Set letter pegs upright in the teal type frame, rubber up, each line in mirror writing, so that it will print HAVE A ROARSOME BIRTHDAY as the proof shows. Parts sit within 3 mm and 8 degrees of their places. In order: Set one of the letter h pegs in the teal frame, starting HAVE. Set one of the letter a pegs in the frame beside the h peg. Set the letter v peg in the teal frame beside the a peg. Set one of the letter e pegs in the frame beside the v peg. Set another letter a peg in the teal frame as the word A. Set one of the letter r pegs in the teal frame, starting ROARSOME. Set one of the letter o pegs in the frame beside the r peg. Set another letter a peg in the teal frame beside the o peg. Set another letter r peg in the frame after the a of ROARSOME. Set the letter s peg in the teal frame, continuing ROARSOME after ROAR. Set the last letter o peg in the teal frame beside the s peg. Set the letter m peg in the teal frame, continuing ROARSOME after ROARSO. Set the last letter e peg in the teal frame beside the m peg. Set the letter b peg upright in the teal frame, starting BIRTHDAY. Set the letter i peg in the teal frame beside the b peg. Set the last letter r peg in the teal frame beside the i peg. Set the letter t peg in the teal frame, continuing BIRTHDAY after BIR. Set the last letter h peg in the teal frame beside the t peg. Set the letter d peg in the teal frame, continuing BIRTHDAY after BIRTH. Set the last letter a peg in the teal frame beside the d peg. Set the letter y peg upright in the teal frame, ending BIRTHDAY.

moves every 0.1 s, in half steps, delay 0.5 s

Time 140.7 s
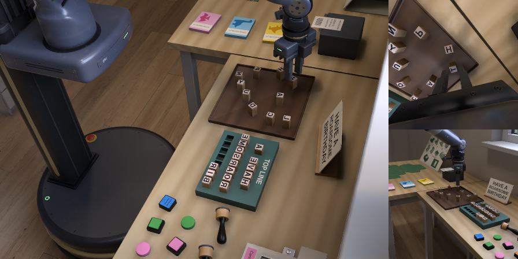C546 R547706493500600500579500562028e479597505

hold
hold
R497496499
R497488499
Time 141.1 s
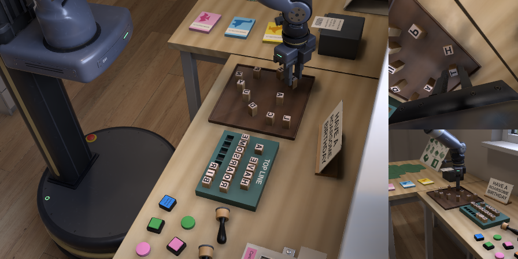C546 R547711493500600500579500562028e481600505

R497474499
R496452498500498500500
R492436491500494500500
R478442474500478500500
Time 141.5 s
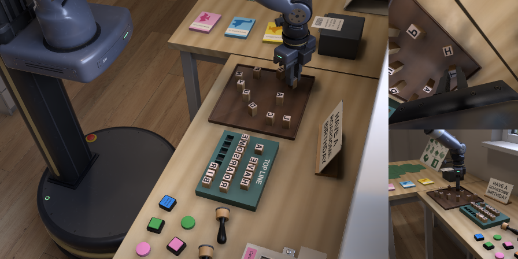C546 R547711493500600500579500562017e481601505

R462464455500460500500
R443482429500440500500
R428494412500426500500
R422498402498416501500
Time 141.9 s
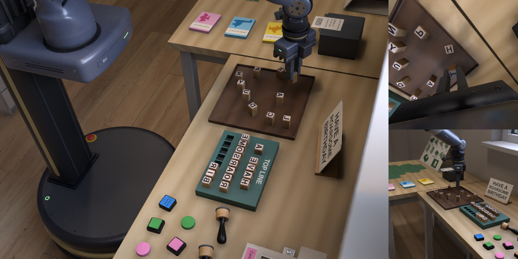C546 R547704493501600500578500563017e479597505

R418500399498412501500
R416500396498410501500
R417498398497412499500
R418498399497412499500
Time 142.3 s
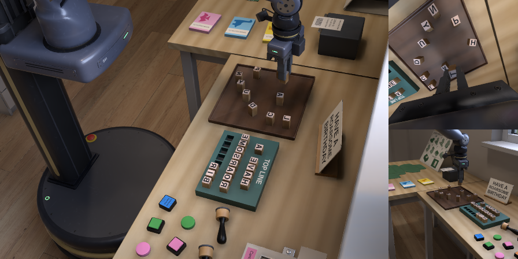C546 R538697481501600500551500586017e474587500

R417498398498410501500
R418500399498410501500
R419500401498412501500
R429504414498424501500
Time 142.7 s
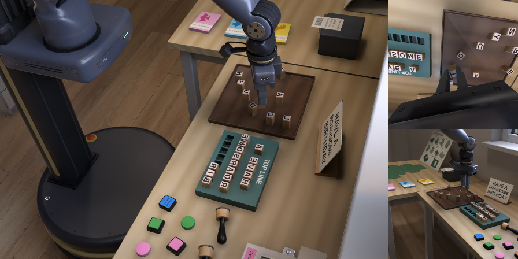C546 R520698460500600500489500599017e466581488

R444510431498438501500
R464512458500460500500
R482512481500480500500
R492508493499492498500
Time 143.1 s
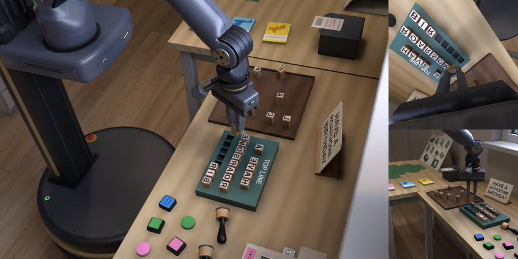C546 R503698438500600500431500572017e457579475

hold
hold
hold
hold
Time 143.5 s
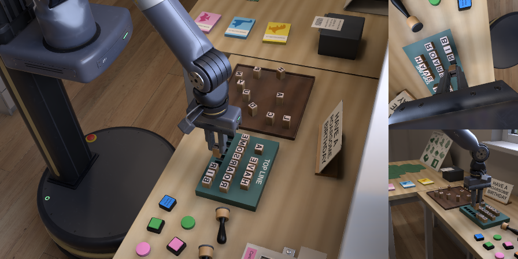C546 R492700425500600501408500540017e451580467

hold
hold
R499500503
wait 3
R498506501
R499516503
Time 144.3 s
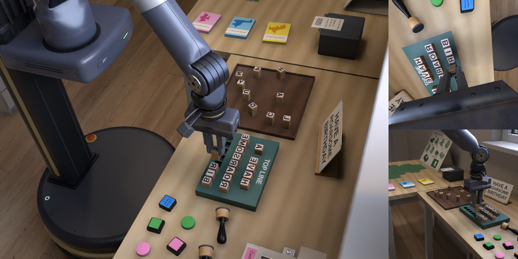C546 R492701425501600500408500538017e450580466

R499524503
R498524501
R498520501
R498516501
R498512501
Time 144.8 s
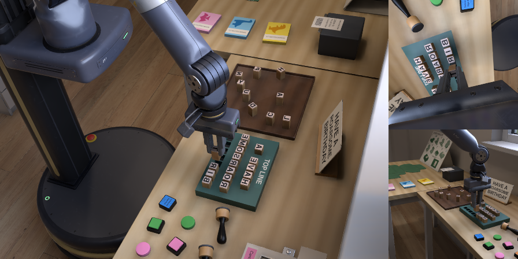C546 R492701425500600500408500538017e450581466

R498514501
R498512501
R498508501
R498504501
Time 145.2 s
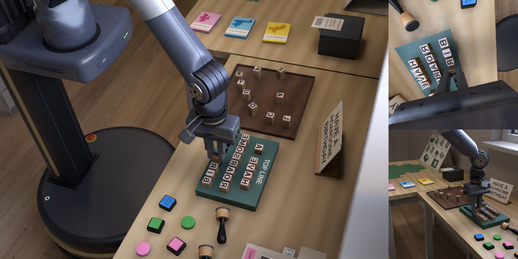C546 R492707425500600500408500538017e452584464

hold
hold
R498500501500500500511
hold
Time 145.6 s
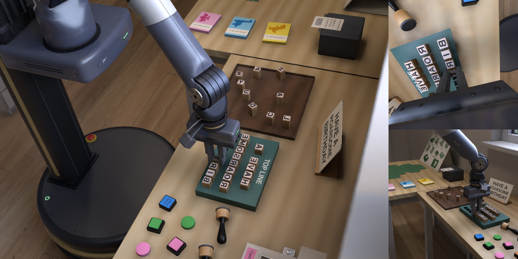C546 R492710425501600500408500538017e453586464

hold
hold
R500492500
R500482500
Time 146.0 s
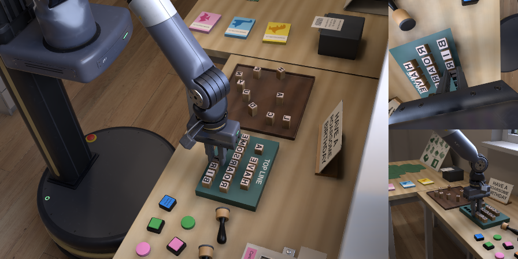C546 R492710425501600500408500538017e453586463

R499466503
R501452506
R510456522500504500500
R523474544500510500500
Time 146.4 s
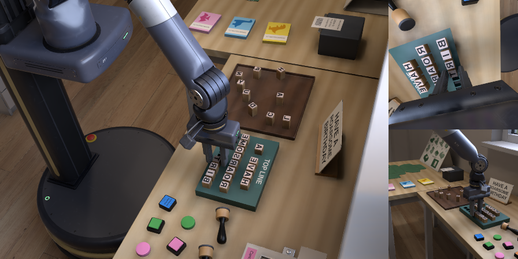C546 R492710425500600500408500538028e453587463

R539490567500514500500
R552498585500518500500
R556500597501520502500
R560498604500522500500
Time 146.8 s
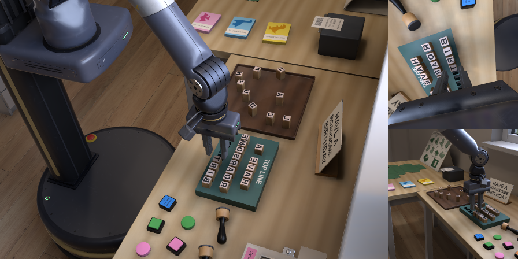C546 R493703426501600500408501539028e451582465

R559498602502522499500
R560498604502520499500
R560498604502520499500
R559498602500522500500
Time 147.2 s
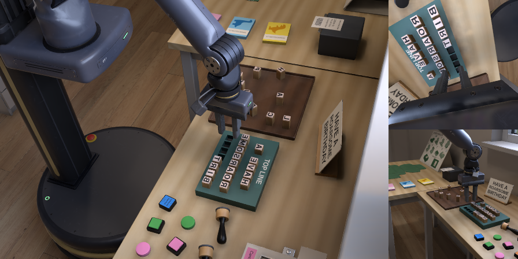C546 R502701441500600500413500549028e455579473

R560498604500522500500
R559500602502520499500
R559500602502522499500
R557498598502522499500
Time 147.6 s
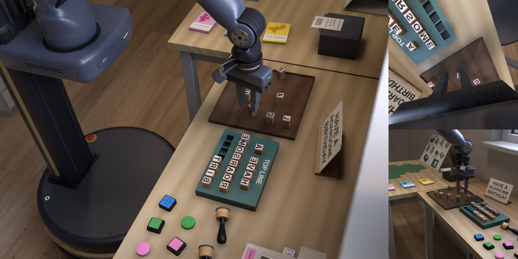C546 R516701464500600500422500562028e463579486

R550502586502518499500
R538510566502514499500
R525518543502508499500
R512518521500504500500
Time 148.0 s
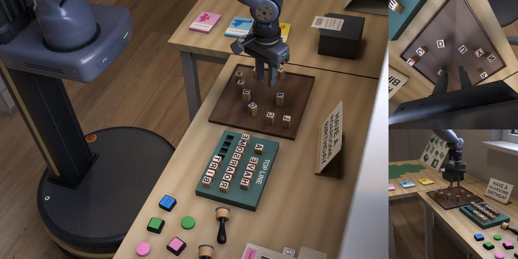C546 R529701486500600500433500574028e470582499

R502512508
R498506501
hold
hold
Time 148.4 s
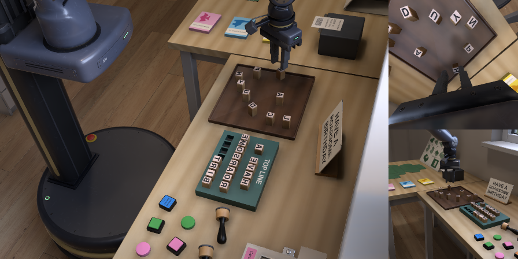C546 R539703503500600500443500582028e475587509

hold
hold
hold
R495498496
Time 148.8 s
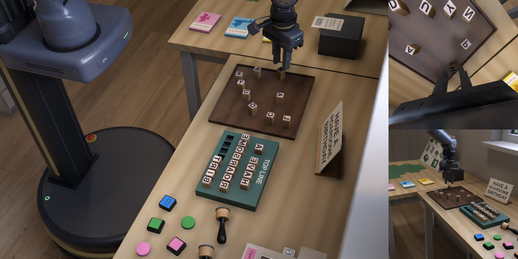C546 R541705505500600500444500583028e477590511

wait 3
R499504498
R499512498
R497520499
R498522501
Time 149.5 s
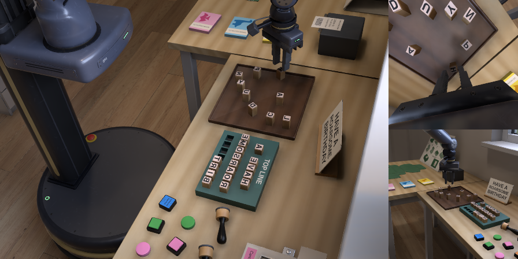C546 R540705504500600500443500582028e477590511

R498518501
R497512499500500500472
hold
hold
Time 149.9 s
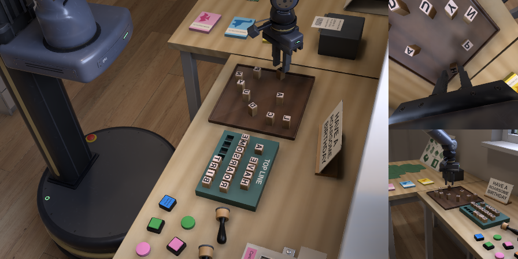C546 R540707504500600500443500582028e478591511

hold
hold
hold
hold
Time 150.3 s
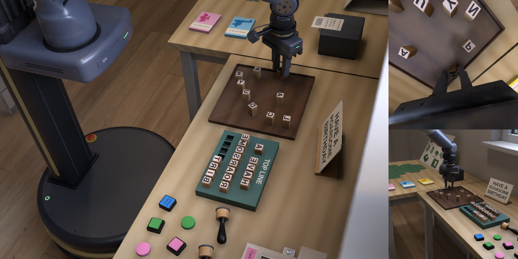C546 R540711504500600500443500582023e479594511

R497488499
R497474499
R496452498502502499500
R493436492502508499500
R482444473500526500500
R468464449500548500500
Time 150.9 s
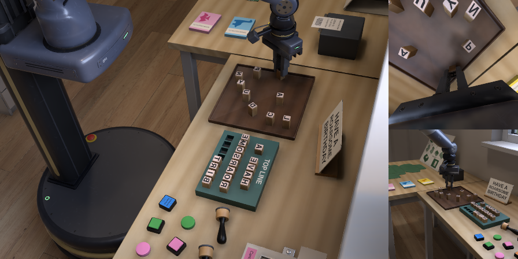C546 R540711504500600500443500582017e479594511

R453484423500574500500
R439494404500594500500
R433498393500604500500
R430498388501608502500
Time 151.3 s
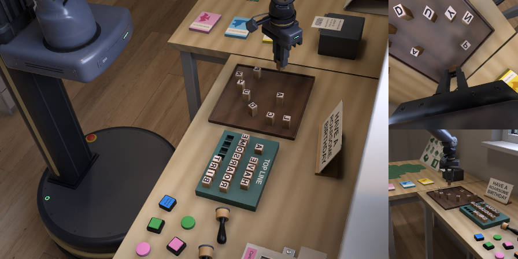C546 R539700503500600500448500585017e476588510

R429498391501608502500
R429498391500610500500
R432498391500608500500
R431498390500608500500
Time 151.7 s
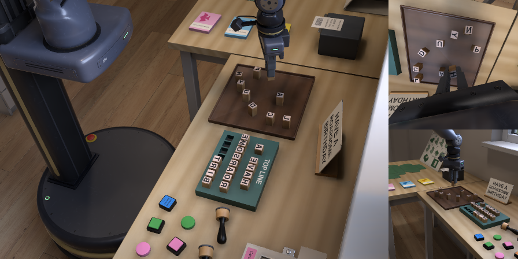C546 R529698486500600500504500600017e470581502

R431500390500608500500
R431500394500606500500
R440504405498594501500
R453510428498574501500
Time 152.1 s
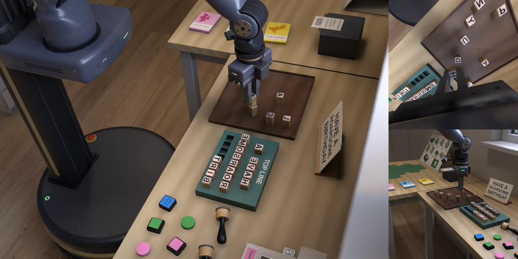C546 R514697462500600500576499565017e463577489

R471514454500548500500
R485512479500522500500
R493506492500508500500
hold
